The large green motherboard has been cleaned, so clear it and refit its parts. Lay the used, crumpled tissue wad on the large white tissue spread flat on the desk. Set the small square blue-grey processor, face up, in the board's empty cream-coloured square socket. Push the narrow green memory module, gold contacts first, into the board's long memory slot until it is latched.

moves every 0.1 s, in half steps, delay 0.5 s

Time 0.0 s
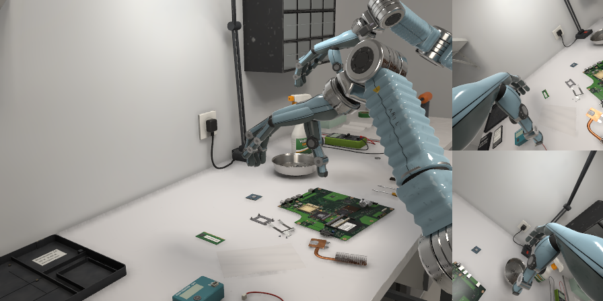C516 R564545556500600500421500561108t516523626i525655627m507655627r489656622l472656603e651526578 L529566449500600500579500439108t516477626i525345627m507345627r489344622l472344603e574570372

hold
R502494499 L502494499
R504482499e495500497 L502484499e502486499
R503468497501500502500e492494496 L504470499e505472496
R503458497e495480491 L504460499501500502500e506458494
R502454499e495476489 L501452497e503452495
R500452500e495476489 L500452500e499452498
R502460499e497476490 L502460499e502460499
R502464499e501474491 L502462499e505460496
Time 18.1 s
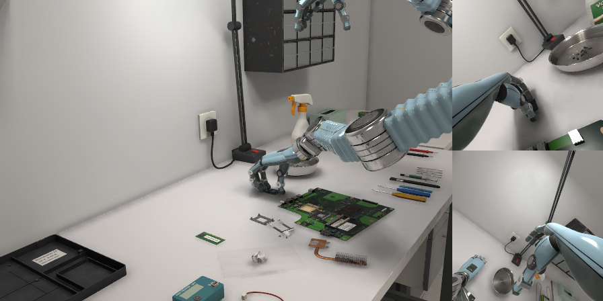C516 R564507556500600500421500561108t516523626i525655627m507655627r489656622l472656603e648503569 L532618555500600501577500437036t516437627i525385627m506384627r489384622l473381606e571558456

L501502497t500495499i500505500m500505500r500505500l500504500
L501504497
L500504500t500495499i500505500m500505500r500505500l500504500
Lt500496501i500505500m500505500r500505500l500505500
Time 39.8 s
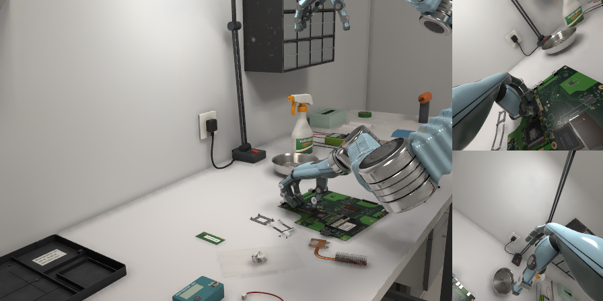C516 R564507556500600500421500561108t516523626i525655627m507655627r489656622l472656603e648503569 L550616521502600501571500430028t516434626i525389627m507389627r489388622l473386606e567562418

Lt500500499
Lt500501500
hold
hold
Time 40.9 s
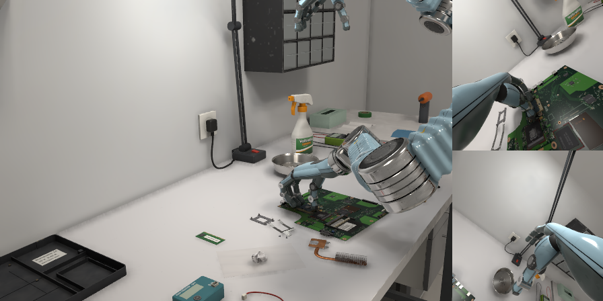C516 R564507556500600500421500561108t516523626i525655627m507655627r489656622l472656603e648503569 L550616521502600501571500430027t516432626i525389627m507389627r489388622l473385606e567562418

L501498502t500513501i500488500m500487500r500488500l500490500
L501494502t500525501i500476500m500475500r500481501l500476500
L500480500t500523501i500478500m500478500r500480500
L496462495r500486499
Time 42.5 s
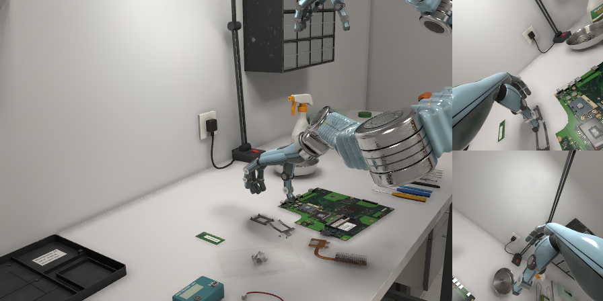C516 R564508556500600500421500561108t516523626i525655627m507655627r489656622l472656603e648503569 L523603506501600500572499431077t516457628i525365627m507364627r489364622l472361606e561544404

L431530461
L454548472501498502500
L477554486
L492546496
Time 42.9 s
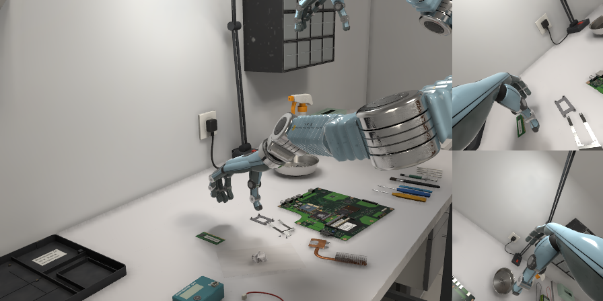C516 R564507556500600500421500561108t516523626i525655627m507655627r489656622l472656603e648503569 L503603495501600500573499432077t516457628i525365627m507364627r489364622l472361606e560537402

L502528499
hold
hold
hold
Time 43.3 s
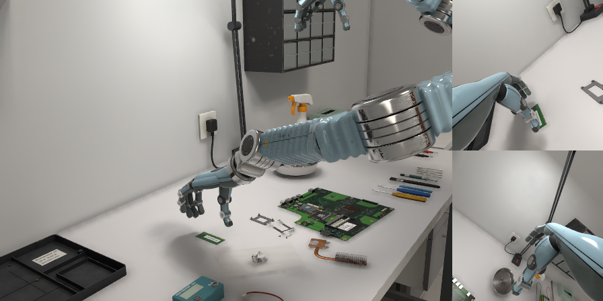C516 R564508556500600500421500561108t516523626i525655627m507655627r489656622l472656603e648503569 L489611487501600500574500433077t516457628i525364627m507364627r489364622l472361606e559540405

L500504500
L500510500
L500512500
L500510500
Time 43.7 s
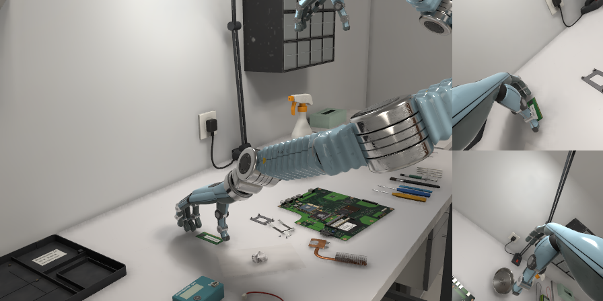C516 R564507556500600500421500561108t516523626i525655627m507655627r489656622l472656603e648503569 L489616486500600500574500433077t516457628i525365627m507364627r489364622l472361606e560542406

L500508500
hold
L502504499
hold
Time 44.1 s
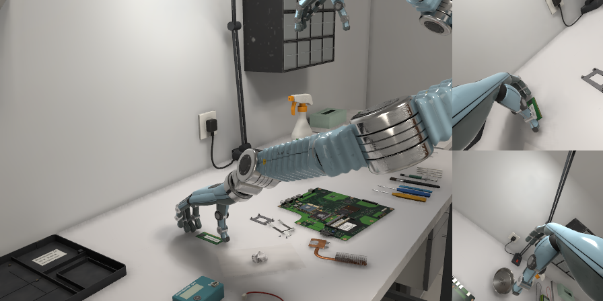C516 R564507556500600500421500561108t516523626i525655627m507655627r489656622l472656603e648503569 L489617486500600500575500433077t516457628i525365627m507364627r489364622l472361606e560543407

hold
Lt500495500i500505500m500505500r500505500l500505500
hold
Lt500495500i500505500m500505500r500505500l500505500
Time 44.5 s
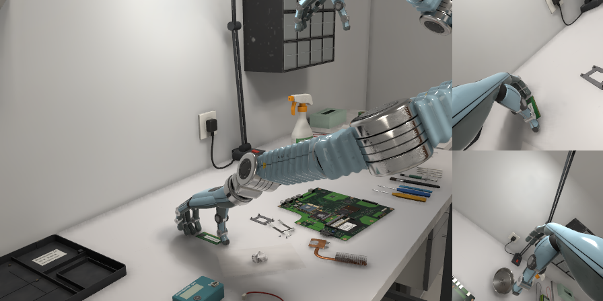C516 R564507556500600500421500561108t516523626i525655627m507655627r489656622l472656603e648503569 L488618486500600500574501433077t516458628i525364627m507364627r489364622l472361606e560544407

Lt500495500i500506500m500505500r500505500l500505500
Lt500495500m500505500r500505500
Lt500499500i500501500m500501500l500503500
Lt500498500i500501500m500500501r500505500l500504500
hold
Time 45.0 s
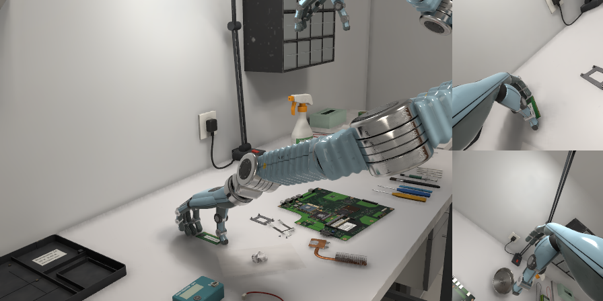C516 R564507556500600500421500561108t516523626i525655627m507655627r489656622l472656603e648503569 L488618487500600500575501433067t516453628i525369627m507369627r489368622l472366606e560544407

Lt500497500i500502501m500501500l500503500
Lt500498500r500502500
hold
hold
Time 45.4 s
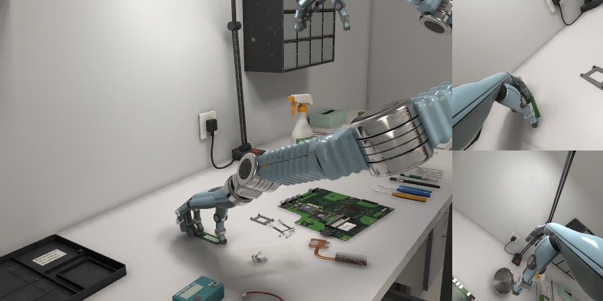C516 R564507556500600500421500561108t516523626i525655627m507655627r489656622l472656603e648503569 L489618486500600500575500433061t516450628i525372627m507371627r489374622l472371606e560544407

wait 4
L513506502497484499500
L524506503497468499500
L525506501499462498500i500502500m500502500l500501500
L525506501499462498500
L526504502497462499500
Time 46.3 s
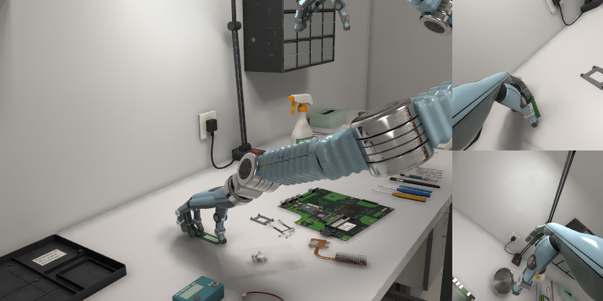C516 R564507556500600500421500561108t516523626i525655627m507655627r489656622l472656603e648503569 L489618487500600500576500435060t516449628i525372627m507372627r489378622l472374606e560544407

L526504502498464501500t500498500e508526520
L526504502500464500500i500502500
L526504504499462498500
L526506502497462499500t500498500i500502500r500501500l500501500
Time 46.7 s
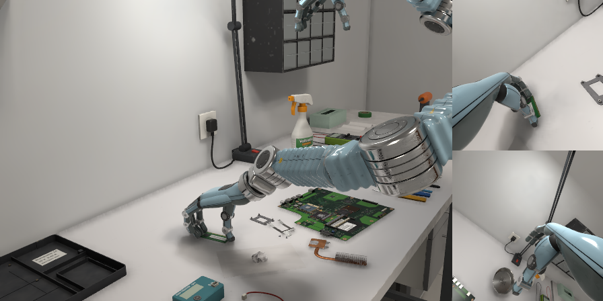C516 R564507556500600500421500561108t516523626i525655627m507655627r489656622l472656603e648503569 L493618487500600500589500455060t516448628i525372627m507372627r489378622l472375606e564552407

L526506504497464499500
L526506502499464498500
L524506503499466498500m500502500l500501500
L517506501499478496500
